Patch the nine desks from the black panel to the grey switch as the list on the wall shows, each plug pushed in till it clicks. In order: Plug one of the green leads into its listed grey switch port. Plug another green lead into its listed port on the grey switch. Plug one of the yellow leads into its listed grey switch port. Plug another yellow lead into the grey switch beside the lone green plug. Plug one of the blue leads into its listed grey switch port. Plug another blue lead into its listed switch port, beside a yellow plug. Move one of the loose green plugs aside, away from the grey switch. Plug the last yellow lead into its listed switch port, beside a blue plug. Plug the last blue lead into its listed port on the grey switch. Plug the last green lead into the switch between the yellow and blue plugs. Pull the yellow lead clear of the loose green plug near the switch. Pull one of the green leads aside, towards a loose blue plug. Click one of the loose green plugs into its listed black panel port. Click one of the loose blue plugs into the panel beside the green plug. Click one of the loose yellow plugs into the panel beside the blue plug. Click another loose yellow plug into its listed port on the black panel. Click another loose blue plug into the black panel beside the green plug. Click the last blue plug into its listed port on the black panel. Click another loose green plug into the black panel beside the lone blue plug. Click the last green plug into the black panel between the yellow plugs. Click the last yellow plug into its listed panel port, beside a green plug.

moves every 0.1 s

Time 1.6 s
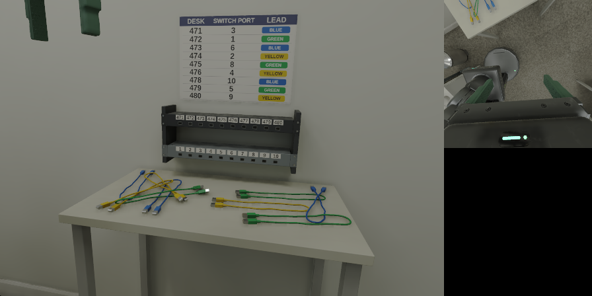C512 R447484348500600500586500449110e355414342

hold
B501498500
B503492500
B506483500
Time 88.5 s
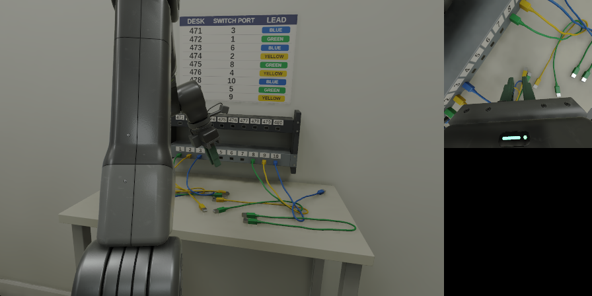C512 R498561459533592520544504410020e471461366

R509521493493524509500
R507521494494521508500
R504518496496514506500
R502513497499507503500
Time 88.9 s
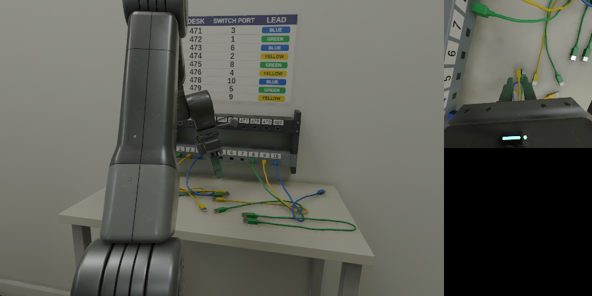C512 R501569458527596505519500402020e473466376

R501507498
R501501498500500500500
R500499499
hold
hold
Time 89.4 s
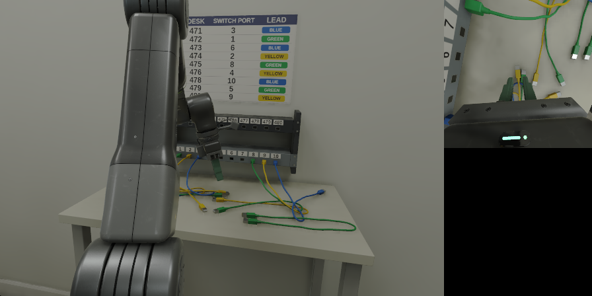C512 R501571458526596505518500402020e473466377

hold
R501503500498499501500
R502509500495499503500
R503515500494499504500
R503517500494498504500
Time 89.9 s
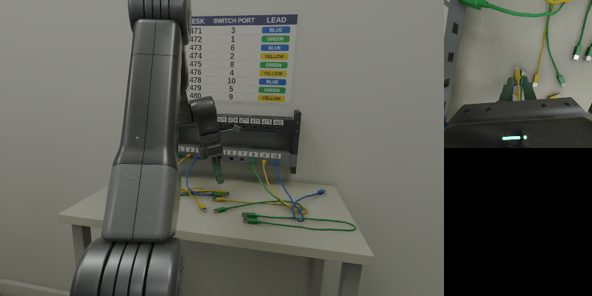C512 R501575458523597499519495402020e474469381

R502517500495499502500
R502515500497500501500
R501511499
R500506498
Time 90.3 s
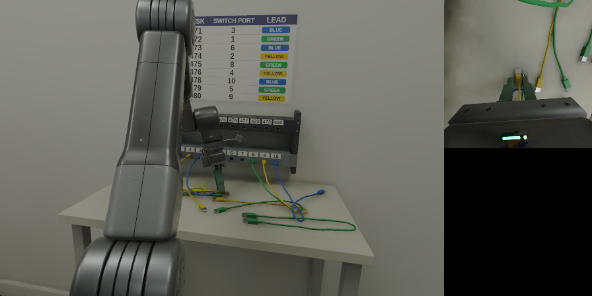C512 R502581458521598494520490403020e475472387

R500502498
hold
R500501499500500500480
hold
hold
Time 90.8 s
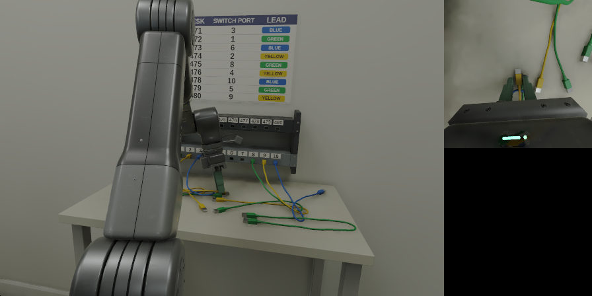C512 R502582458521598494520490403020e475472387

hold
hold
hold
hold
hold
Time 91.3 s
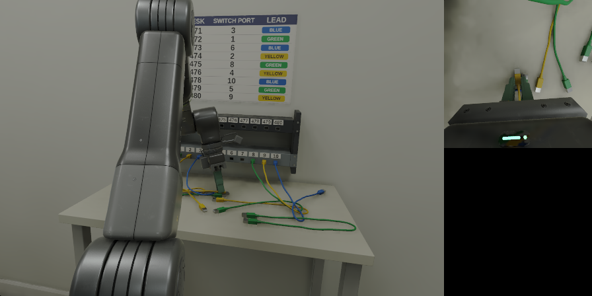C512 R502582458521598494520490403012e475472387

R500497500501499500500
R500490500501498500500
R500478499501497500500
R499470499501494500500
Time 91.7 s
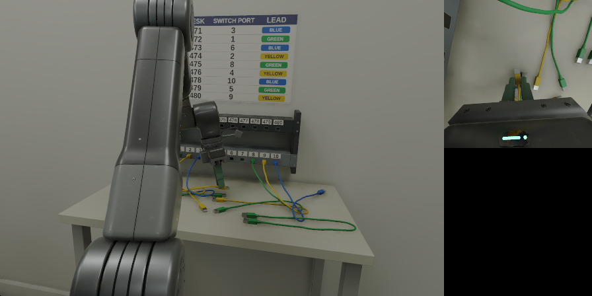C512 R502576458521598496524491403012e475471384

R497468501501488498500
R494471503502482497500
R490479506504474497500
R487486507506467497500
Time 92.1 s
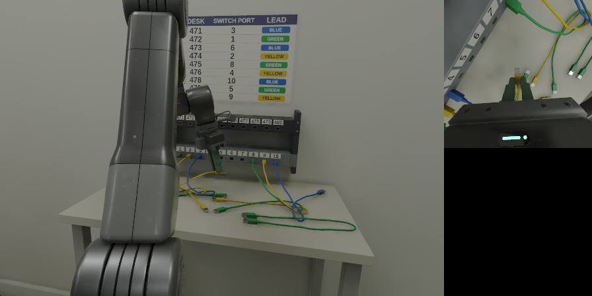C512 R498565461525597508554493416012e473466376

R485487508507464497500
R484485508507463498500
R485484509507464499500
R486484511507467499500
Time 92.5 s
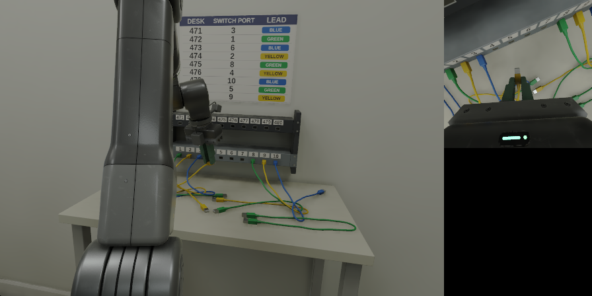C512 R492559465517594530590498457012e472462367

R490490515505474500500
R495497519503482501500
R500504521502489501500
R502507519501494500500
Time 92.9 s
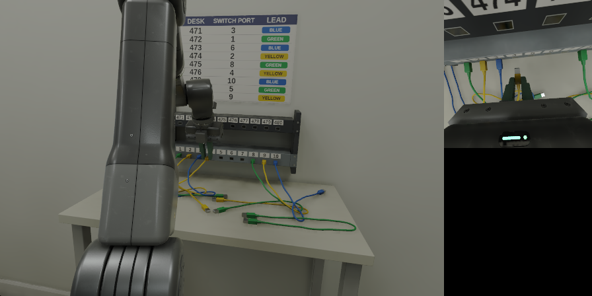C512 R490558474508592538598500480012e473462369

R502506514
R502504508501499500500
R501501503
hold
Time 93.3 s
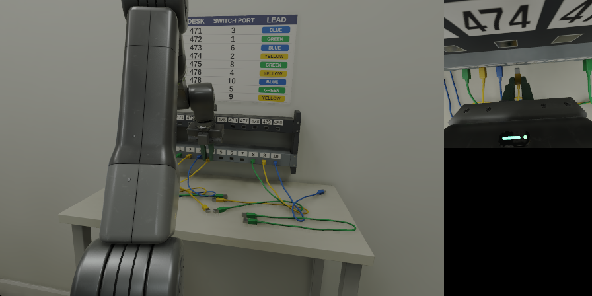C512 R490560477507592538598500482012e473464373

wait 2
R500498499
R500498501499501500500
R501497503
R501498504
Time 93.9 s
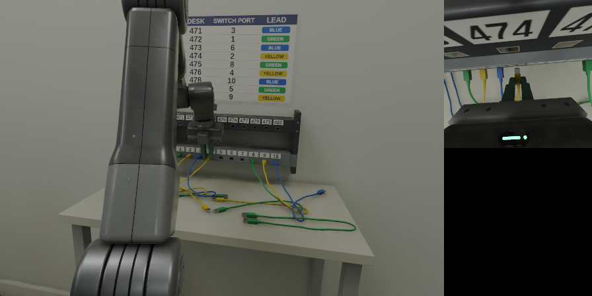C512 R490560478508592537598500481012e473465374

R501499504
R501500504
R501499504
R501499505
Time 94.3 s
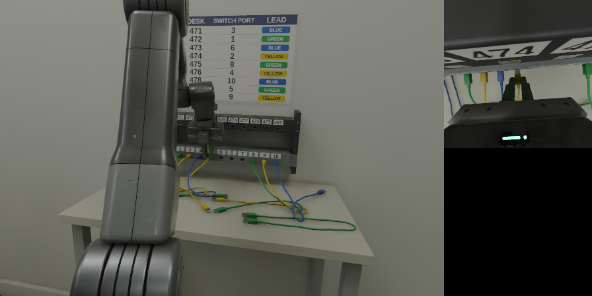C512 R491560480508593537598500481012e473466376

R502499506
R502499506
R502499507
R502499509
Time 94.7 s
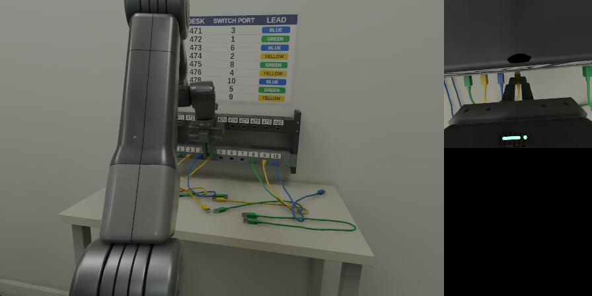C512 R491559481507593536598500481012e473467377

R502499510
R502500510
R502500509
hold
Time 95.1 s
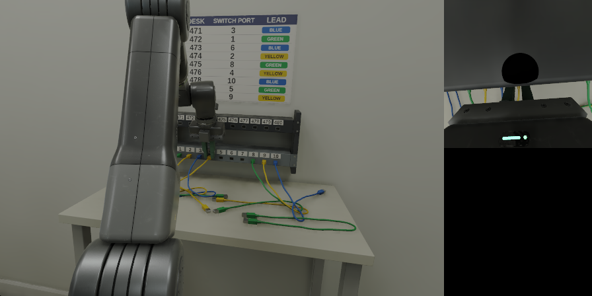C512 R491559482507593535598500481012e474467379

hold
R501500505
R500500501503500500510
R500499500502500500508
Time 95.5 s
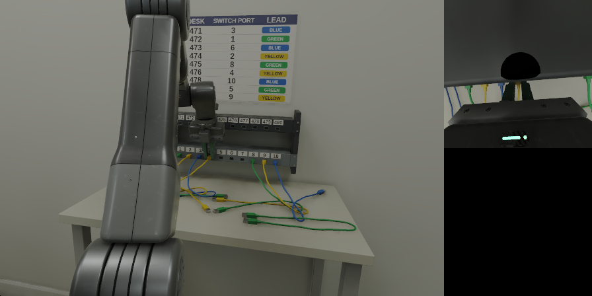C512 R491560482507593536598500481012e474467378

hold
R501499500
hold
hold
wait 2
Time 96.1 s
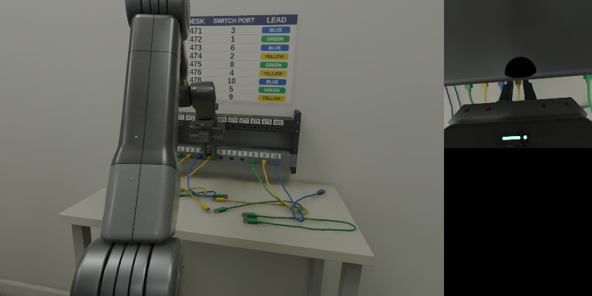C512 R491559482507593537598500481020e474467378

hold
hold
R499496497
R499492494
R498487487
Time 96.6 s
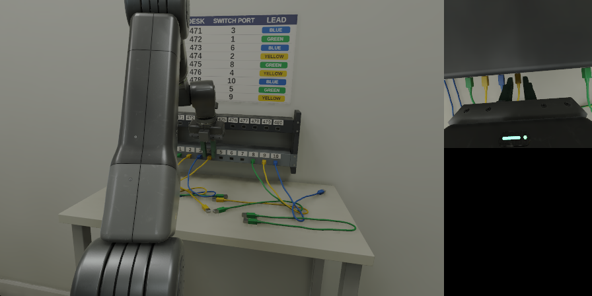C512 R491558481507593537598500481020e473466376

R496483481501499500500
R490482476501498500500
R482486474500498500500
R470494478500497500500
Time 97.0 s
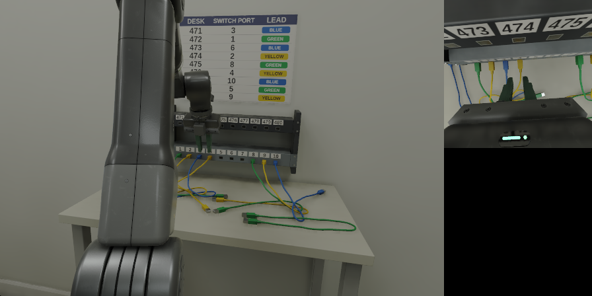C512 R486552472507592538599500483020e472461365

R459502485501496500500
R450510493501496500500
R445514500501495500500
R444514508501495500500
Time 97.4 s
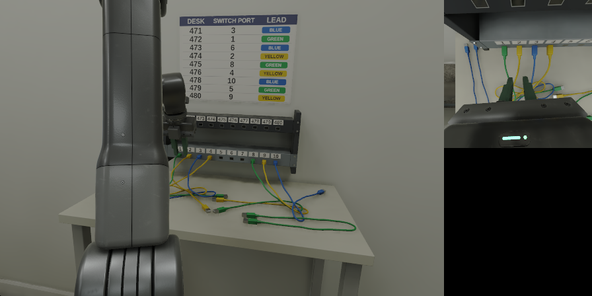C512 R465555469505592540599500489020e466461363

R447512514501496500500
R451509523501496501500
R453507530501495501500
R455507535501495500500
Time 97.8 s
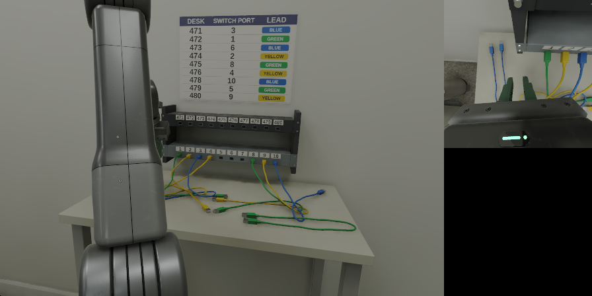C512 R443560479502591541600500496020e457466373

R457508536501496500500
R464512534501497501500
R473516530501497501500
R484518526
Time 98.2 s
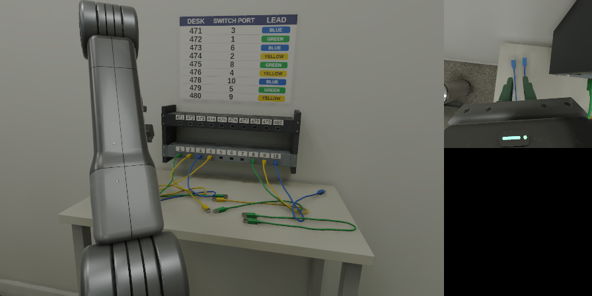C512 R427566495500591542600500501020e447477387

R493518522
R499512515
R501506509
R501501504501499500500
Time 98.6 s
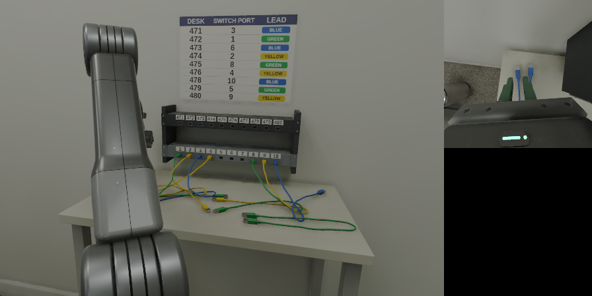C512 R425572502499591542600500501020e445484394

R501500501
hold
hold
R500502500501501500500
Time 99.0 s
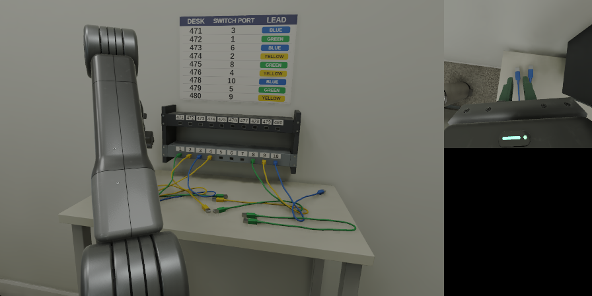C512 R425572503499591542600500502020e445484395

R500507503503501500500
R500514505503501500500
R500518505503501500500
R500518504503500500500
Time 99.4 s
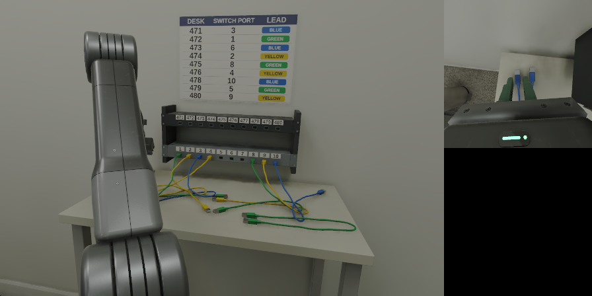C512 R425579505500589546600500500020e444486397

R500514502
R500510500
R500506499
R500502499
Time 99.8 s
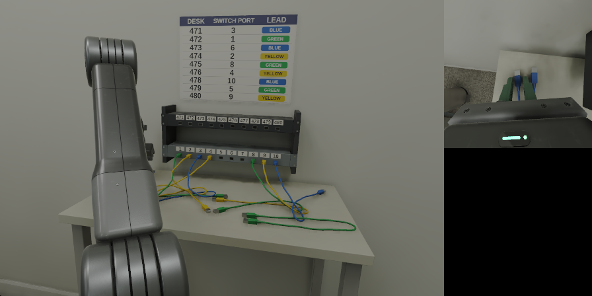C512 R425583506500588547600500501020e443488399

R501500499
R501499499500500501480
hold
hold
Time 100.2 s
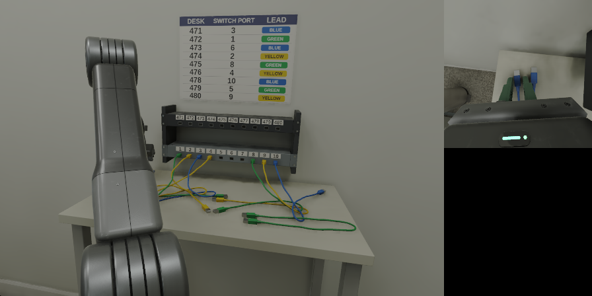C512 R425583506499588547600501501020e443489399

hold
hold
hold
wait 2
R500494499
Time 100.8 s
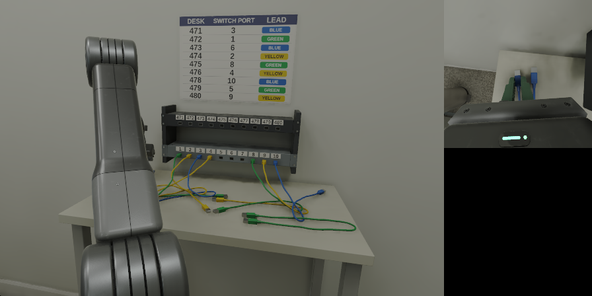C512 R425583506499588547600500501012e443489399

R501489498
R504482494500501500500
R509476488
R515470481500502499500
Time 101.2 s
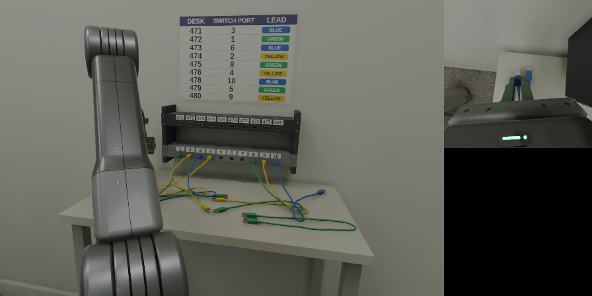C512 R427575503500588547600500500012e445484395

R520467474
R525467467500502500500
R530469464
R534473464500502500500
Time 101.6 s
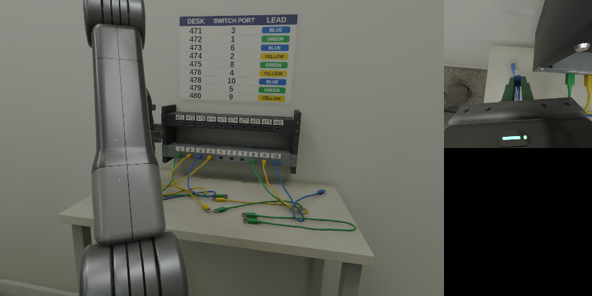C512 R439561489501588547600500497012e453471381

R537479466499503500500
R542486469499503500500
R547492472500503500500
R550496475500504500500
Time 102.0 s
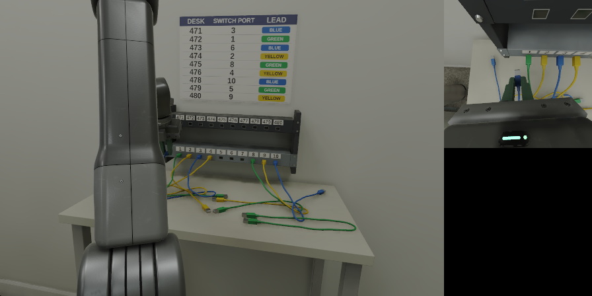C512 R458556475503588547600501492012e462463367

R552498479499504499500
R554499483499503499500
R555499485500503500500
R556498487500504500500
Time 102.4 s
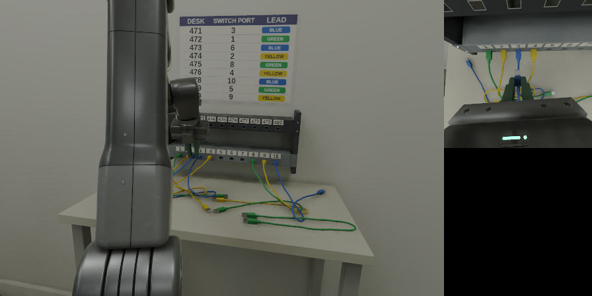C512 R482555468505588546599501487012e471459361

R555498488500504499500
R551499492500503499500
R545501496500503500500
R535504504500503500500
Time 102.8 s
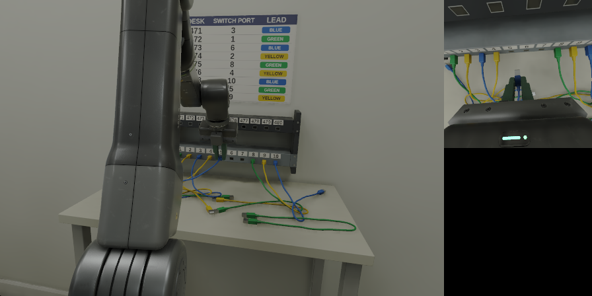C512 R503556465507588546598501482012e477459360

R525506511
R514509516
R507509517500501500500
R502506513
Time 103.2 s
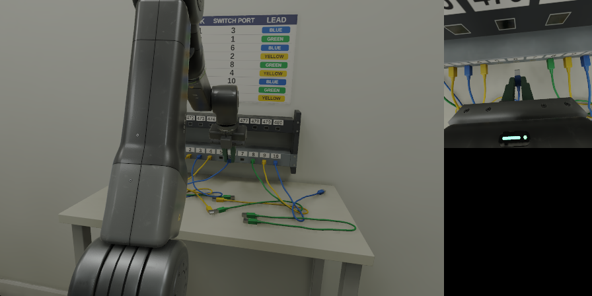C512 R509560472508589545598501481012e480462368

R501503507
R500500503
R500499500
hold
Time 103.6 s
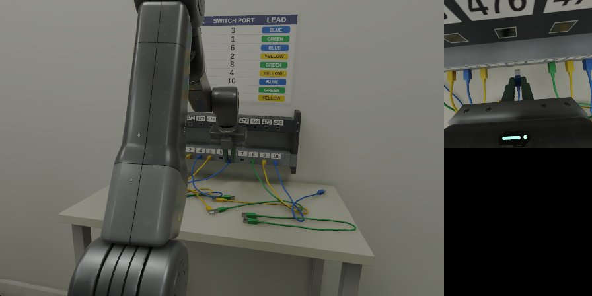C512 R509560474508589546598501481012e480463370

hold
hold
hold
hold
R500499501
